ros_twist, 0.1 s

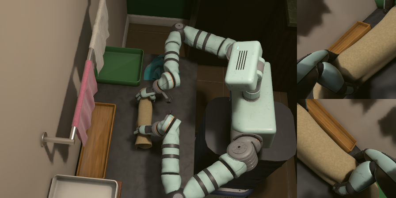R 497 -44 66, 4 9 -99, 100 5 5, 43, tips 13 12 105, 18 68 105, 4 67 105. L 487 116 65, 6 -8 -99, -100 -5 -5, 40, tips 13 -16 104, 18 -67 105, 3 -70 105. Base. Camera 439 671 1471, 3 -46 -89, -100 -9 2

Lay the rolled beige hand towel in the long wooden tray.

right_twist: {linear: {x: 0.035, y: 0.029, z: 0.035}, angular: {x: 0.04, y: -0.04, z: -0.09}}
right_gripper: {position: 0.027}
right_thumb: {thumb_x: 0.000, thumb_y: 0.000, thumb_z: 0.000}
right_index: {index_x: 0.004, index_y: -0.010, index_z: 0.000}
right_middle: {middle_x: 0.000, middle_y: 0.000, middle_z: 0.000}
left_twist: {linear: {x: 0.040, y: 0.031, z: 0.034}, angular: {x: 0.00, y: 0.00, z: 0.00}}
left_gripper: {position: 0.025}
left_thumb: {thumb_x: 0.000, thumb_y: 0.000, thumb_z: 0.000}
left_index: {index_x: 0.000, index_y: 0.000, index_z: 0.000}
left_middle: {middle_x: 0.000, middle_y: 0.000, middle_z: 0.000}
cmd_vel: {linear: {x: 0.000, y: 0.000}, angular: {z: 0.00}}
